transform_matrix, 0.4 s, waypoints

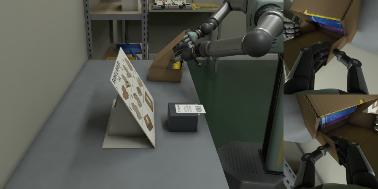R 522 -128 139, 74 57 -36, -41 80 44, 1, tips 0 -10 143, 23 7 145, 0 9 145, -23 10 147. L 509 120 150, 69 -61 -37, 48 78 -40, 10, tips 0 16 145, 23 -11 146, 0 -12 146, -23 -14 147. Base. Camera 391 1701 624, 17 -90 -40, -98 -18 -1
right matrix: -0.539 -0.405 0.738 0.522 0.177 0.803 0.570 -0.128 -0.823 0.438 -0.361 0.139; gripper: 0.001; thumb: 0.000 -0.010 0.143; index: 0.023 0.007 0.145; middle: 0.000 0.009 0.145; ring: -0.023 0.010 0.147
left matrix: -0.537 0.478 0.695 0.509 -0.098 0.783 -0.614 0.120 -0.838 -0.398 -0.374 0.150; gripper: 0.010; thumb: 0.000 0.016 0.145; index: 0.023 -0.011 0.146; middle: 0.000 -0.012 0.146; ring: -0.023 -0.014 0.147
base: 0.000 0.000 0.000

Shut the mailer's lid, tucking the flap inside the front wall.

right matrix: -0.539 -0.412 0.735 0.523 0.167 0.803 0.573 -0.127 -0.826 0.431 -0.364 0.136; gripper: 0.000; thumb: 0.000 -0.011 0.144; index: 0.023 0.005 0.144; middle: 0.000 0.004 0.144; ring: -0.023 0.007 0.146
left matrix: -0.554 0.558 0.618 0.489 0.028 0.754 -0.656 0.159 -0.832 -0.346 -0.434 0.167; gripper: 0.042; thumb: 0.000 0.032 0.145; index: 0.023 -0.030 0.147; middle: 0.000 -0.030 0.147; ring: -0.023 -0.030 0.147
